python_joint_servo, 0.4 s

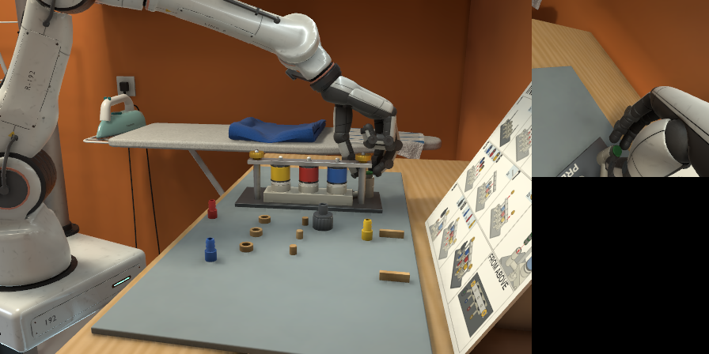R joints -42 13 97 -17 35 -4, 558 445 79, 10 -2 -99, 75 66 6, 20, tips 22 46 177, 33 87 178, 9 87 178, -14 57 91, -30 55 83. Torso joints 368. Base. Camera 872 -500 320, -49 83 -26, 86 50 -1
arm.servo_j([-0.731, 0.227, 1.689, -0.301, 0.602, -0.071])
arm.gripper.move(0.020)
arm.move_thumb(0.022, 0.046, 0.177)
arm.move_index(0.033, 0.087, 0.178)
arm.move_middle(0.009, 0.087, 0.178)
arm.move_ring(-0.014, 0.057, 0.091)
arm.move_little(-0.030, 0.055, 0.083)
torso.move(0.368)
base.move(0.000, 0.000, 0.000)

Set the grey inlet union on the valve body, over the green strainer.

arm.servo_j([-0.724, 0.195, 1.627, -0.297, 0.709, -0.142])
arm.gripper.move(0.045)
arm.move_thumb(0.022, 0.034, 0.177)
arm.move_index(0.033, 0.099, 0.178)
arm.move_middle(0.009, 0.100, 0.178)
arm.move_ring(-0.014, 0.057, 0.093)
arm.move_little(-0.030, 0.055, 0.084)
